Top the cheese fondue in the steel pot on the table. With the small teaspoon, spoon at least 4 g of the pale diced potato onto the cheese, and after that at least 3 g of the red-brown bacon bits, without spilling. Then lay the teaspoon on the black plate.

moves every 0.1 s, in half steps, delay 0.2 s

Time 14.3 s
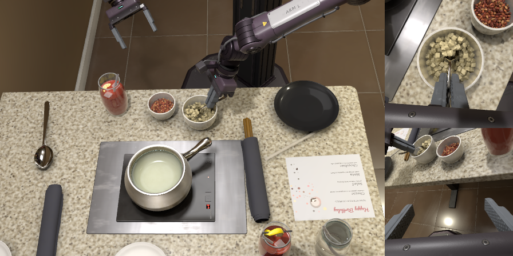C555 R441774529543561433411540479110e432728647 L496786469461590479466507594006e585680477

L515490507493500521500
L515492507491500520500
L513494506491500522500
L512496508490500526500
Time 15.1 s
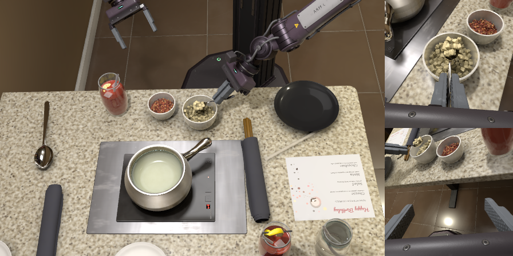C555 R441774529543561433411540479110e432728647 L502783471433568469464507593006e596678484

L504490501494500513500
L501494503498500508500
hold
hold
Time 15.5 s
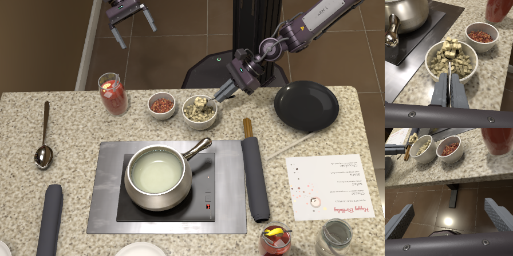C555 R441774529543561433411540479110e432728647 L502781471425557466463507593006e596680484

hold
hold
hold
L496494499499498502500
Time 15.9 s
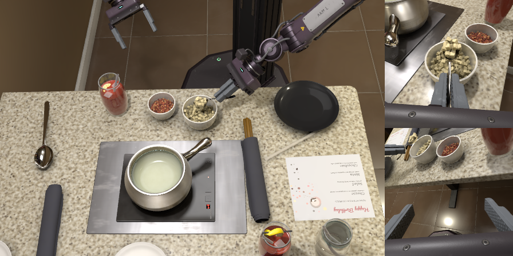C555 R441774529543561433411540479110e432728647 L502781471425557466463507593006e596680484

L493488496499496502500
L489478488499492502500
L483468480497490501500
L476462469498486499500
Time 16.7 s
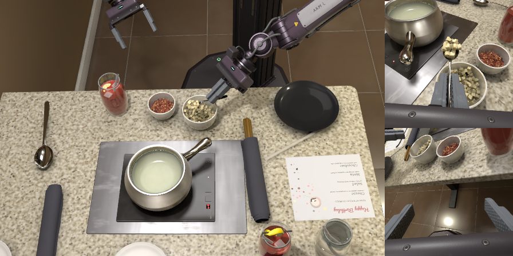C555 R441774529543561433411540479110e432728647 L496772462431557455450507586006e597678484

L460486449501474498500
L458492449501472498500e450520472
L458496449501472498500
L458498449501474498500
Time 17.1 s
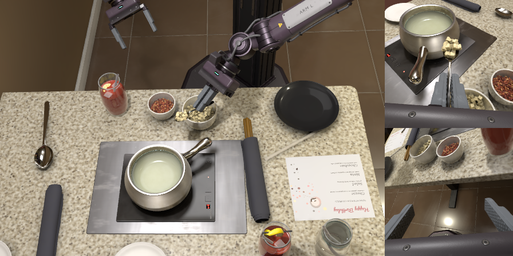C555 R441774529543561433411540479110e432728647 L488768452439558446438507578006e592680481

L461500452503476497500
L463498452506480496500
L467498454510482495500
L471500459516486497500
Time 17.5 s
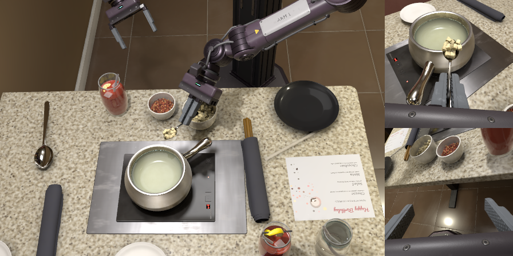C555 R441774529543561433411540479110e432728647 L477768439454561436422507563006e580685476

L477498467520490498500
L486496479527492502500
L492494485532492506500
L495492490534494507500
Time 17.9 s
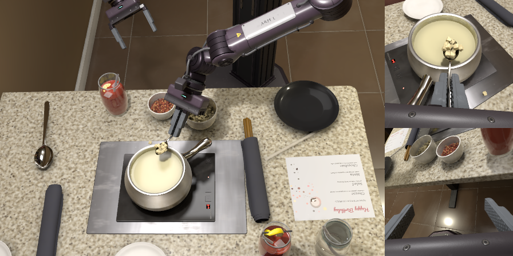C555 R441774529543561433411540479110e432728647 L471768430461570440417501555006e571687473

L494490494533494508500
L494490494535494509500
L496490494535494509500
L496490494535494509500
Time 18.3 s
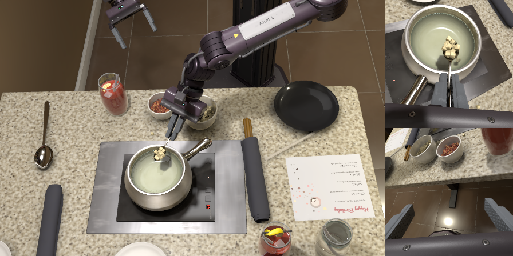C555 R441774529543561433411540479110e432728647 L469767428459581457414483549006e569686472

L496488494535494509500
L498488493535494509500
L502490494535494509500e477494495
L502490494534494511500
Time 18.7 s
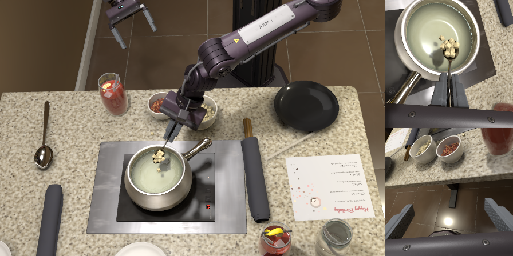C555 R441774529543561433411540479110e432728647 L468766426456586476414467539006e566686471

L501490492532494510500
L500490494533494508500
L500488494535494509500
L502490492535496509500
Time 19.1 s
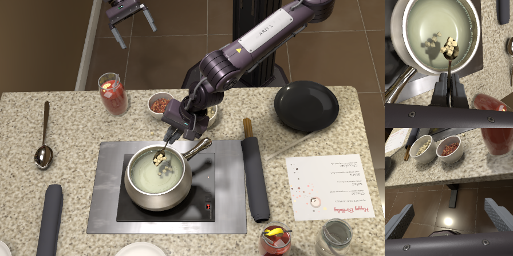C555 R441774529543561433411540479110e432728647 L468764424449586499416451522006e562685470

L502492492533496508500
L502492494531494508500
L501496496527494507500e400492506
L502496494525494506500e395492515
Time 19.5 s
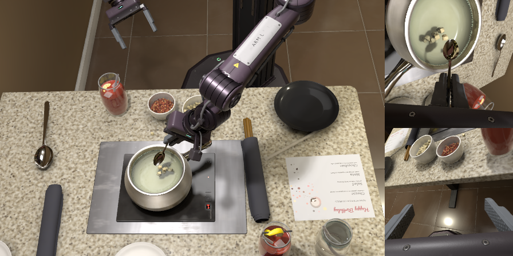C555 R441774529543561433411540479110e432728647 L469762422444581517419442507006e550685469

L502488488523494507500
L502482488523494507500
L504488495521496507500
L506494500519498506500
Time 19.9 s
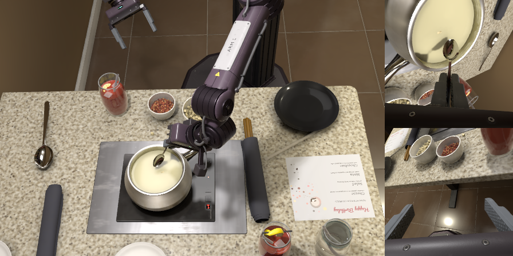C555 R441774529543561433411540479110e432728647 L468761418438572531422438489006e531684472

L507496504513498504500
hold
L503496505502500501500
hold
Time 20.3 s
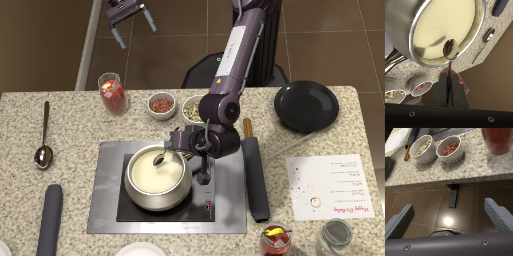C555 R441774529543561433411540479110e432728648 L469760417435566539425437480006e528689474

hold
hold
hold
hold
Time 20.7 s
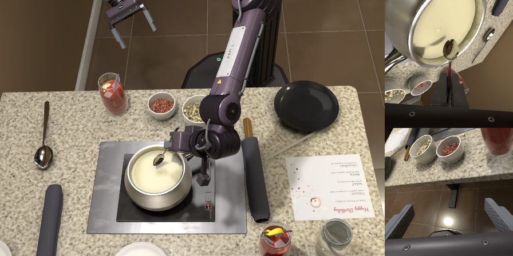C555 R441774529543561433411540479110e432728647 L469760417435565540425437480006e528689474

L504488514497504497500e516474488
L507480523492510493500
L516470536485516487500
L524468550483522482500
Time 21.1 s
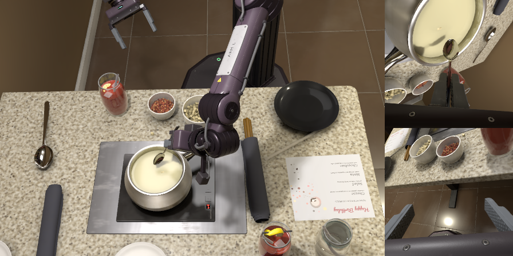C555 R441774529543561433411540479110e432728647 L469759418437567540423438483006e530687473

L532472565481526479500
L537484575481526479500
L540492580481526479500
L541500582481526479500
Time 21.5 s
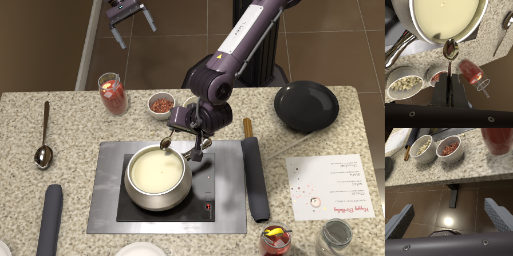C555 R441774529543560433411540479110e432728647 L474754427451578539416446501006e542672468

L539510582481526479500
L538518579481526481500
L536520579479528481500
L536520577479526479500e508484502
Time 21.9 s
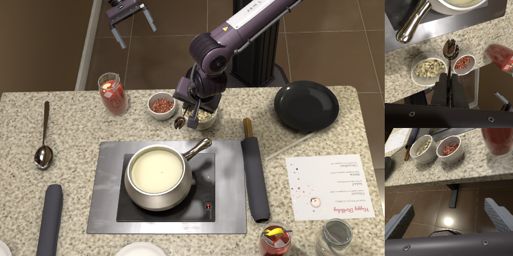C555 R441774529543561433411540479110e432728647 L483755446473591533411464528006e557665468

L536520577481526479500
L535520574481526481500
L534522570481524481500
L534526565483522482500
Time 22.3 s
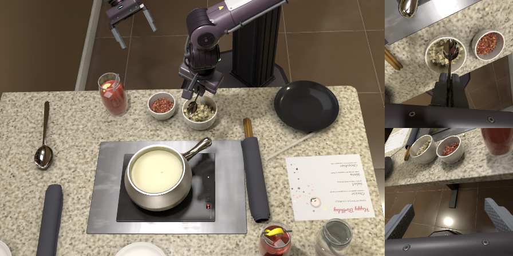C555 R441774529543560433411540479110e432728647 L490759461491597523414481547006e561662469

L529532560487520483500
L524536550490516484500
L516540535498512487500
L510544520506506489500e454512498
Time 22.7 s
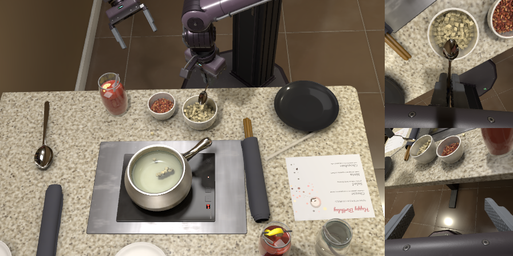C555 R441774529543561433411540479110e432728647 L497765475507599510422499563006e558663468

L504542508509502490500
L500538500508500494500
L497532497503500497500
L494526492498500499500
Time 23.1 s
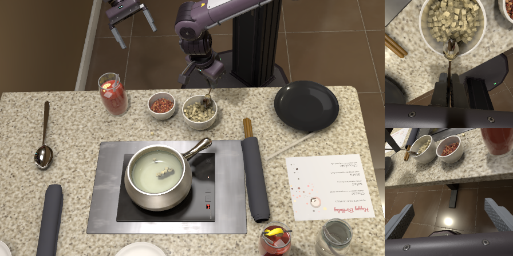C555 R441774529543560433411540479110e432728647 L499776479518598513426505568006e549665468

L491520489491500508500
L489518488486500512500
L490518486482500515500e519516500
L488516486479500519500e532520500
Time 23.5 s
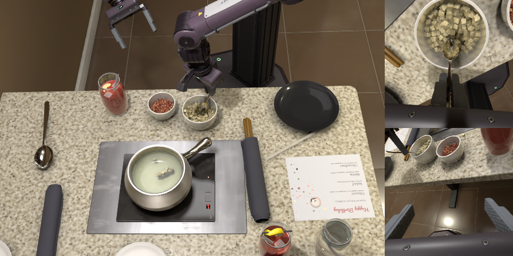C555 R441774529543560433411540479110e432728647 L498781477515598509426505567006e546668468

L491514489477500520500e535522501
L492512491477500518500e531520502
L494510492477500518500
L492508491477500520500
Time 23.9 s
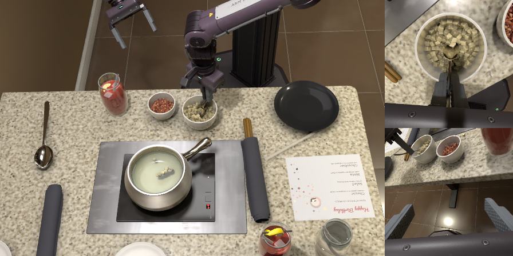C555 R441774529543560433411540479110e432728647 L495785474502600493426506567006e552672468

L494506494477500520500
L496500494477500518500
L499496497477500518500
L499494502477500520500e539518508
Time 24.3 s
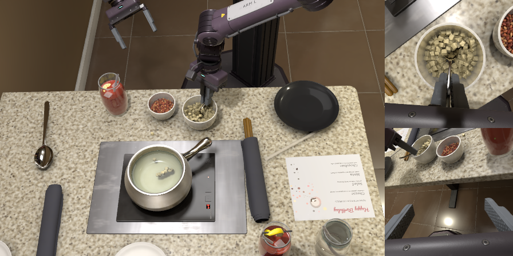C555 R441774529543560433411540479110e432728647 L494787472488597477425507565006e559675468

L501492504477500520500
L504492506477502518500e541516511
L507490511481502515500e542518513
L510490514482500515500e539516515
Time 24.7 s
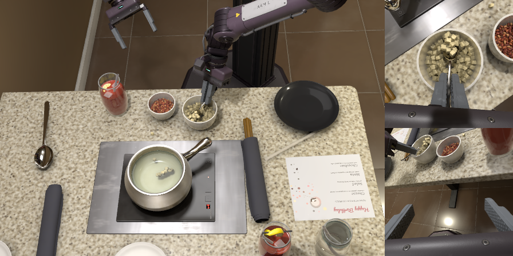C555 R441774529543560433411540479110e432728647 L493786472475588461424507564006e567678470

L510492516482500515500e528512511
L510494514482500515500e509510505
L506496513482500515500e484512497
L503496509482500515500e459520491
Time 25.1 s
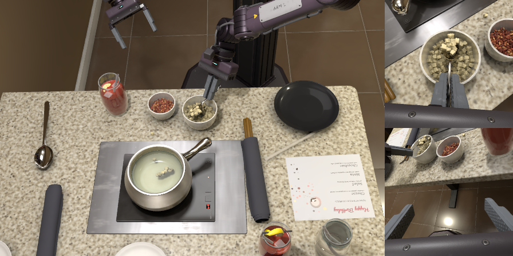C555 R441774529543561433411540479110e432728647 L495784474467581451423508564006e575681473

L504494506481500515500e448532492
L505488504480500517500e456546499
L505486504480500517500e460558506
L505488504483500513500e465554510
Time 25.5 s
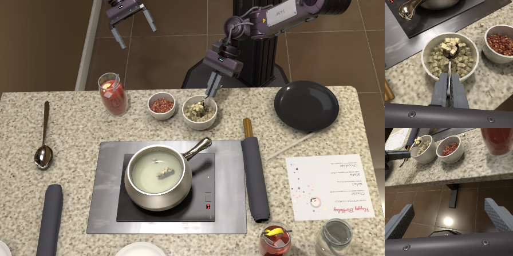C555 R441774529543561433411540479110e432728647 L497784476459570441422508563006e569685472

L501490503486500510500e474540509
Le487522506
L499496502
L501498503499500502500
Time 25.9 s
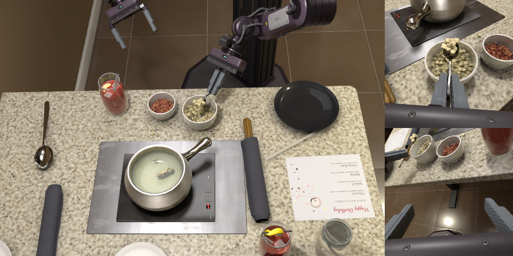C555 R441774529543561433411540479110e432728647 L498782477453558433422508562006e563695473

hold
L499498502
hold
hold
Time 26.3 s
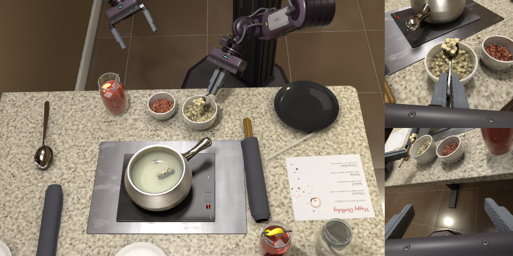C555 R441774529543561433411540479110e432728647 L498781477452557433422507562006e562696474

hold
L500496500497500501500
L497492497497498503500e509508505
L494486492495498503500e516504503
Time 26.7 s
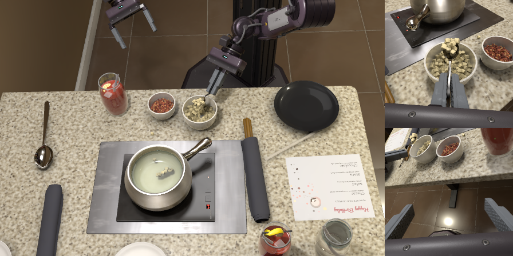C555 R441774529543561433411540479110e432728647 L498781477452557433422507562006e562696474

L494480487494500504500e514498502
L488474479494500504500e521490500
L485470474497498503500e531484502
L483468469e539478502
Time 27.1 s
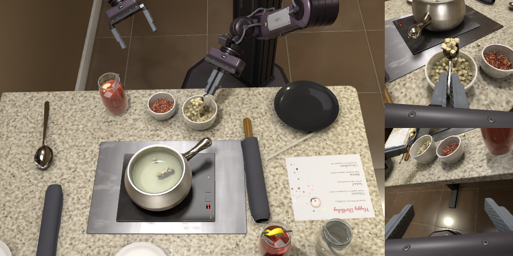C555 R441774529543560433411540479110e432728647 L496778474451553431421507561006e564697474

L482466465e543472503
L479468462500498500500e544476506
L476474457e534476505
L473482454501498498500e521476500
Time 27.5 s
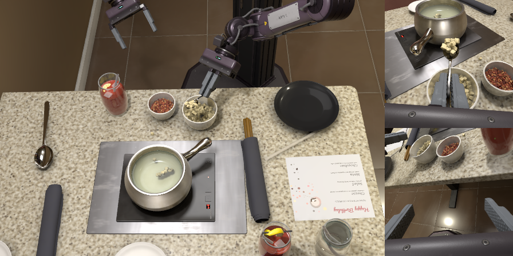C555 R441774529543560433411540479110e432728647 L492771466452552429420507560006e572692475

L468486448503498499500
L468490443502496501500
L470494444502496501500
L469496446503496499500
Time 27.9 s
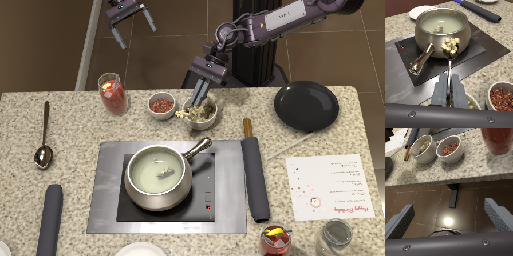C555 R441774529543561433411540479110e432728647 L485768455454553429419507558006e578688475

L471496447503498497500
L470498450506498496500
L473500454508498494500
L475502459513498494500
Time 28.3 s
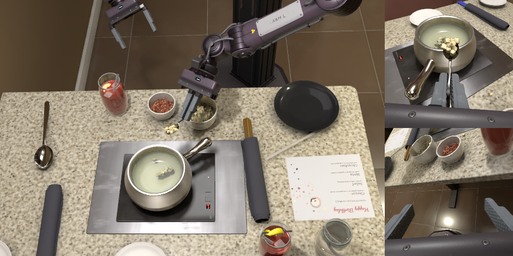C555 R441774529543561433411540479110e432728647 L479768443456554428418507556006e576687474

L480502464516498495500
L484500472520498498500
L488498477525498500500
L490496484530496503500
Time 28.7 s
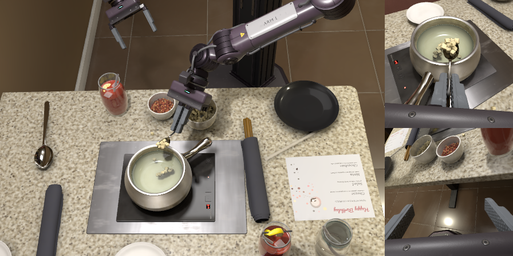C555 R441774529543561433411540479110e432728647 L472768433460563434417504555006e573687473

L493494489532494506500
L496492494534494507500
L496492494535496509500
L496492494535496509500
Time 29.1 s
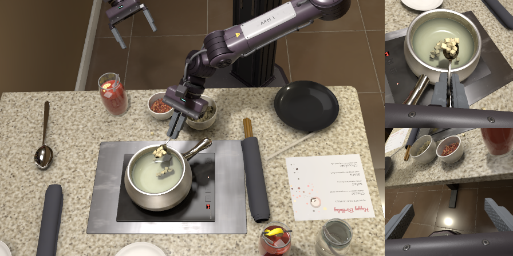C555 R441774529543561433411540479110e432728647 L470768429459576449415489551006e571686472

L496490494535494509500
L496490494535494509500
L497490495535494509500
L498490493535494509500
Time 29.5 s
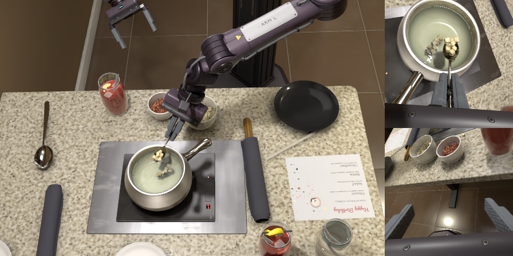C555 R441774529543561433411540479110e432728647 L469766427456583466414472544006e569686472

L500490494535496509500
L500488494535496509500
L500488494533494508500
L502488494533494508500
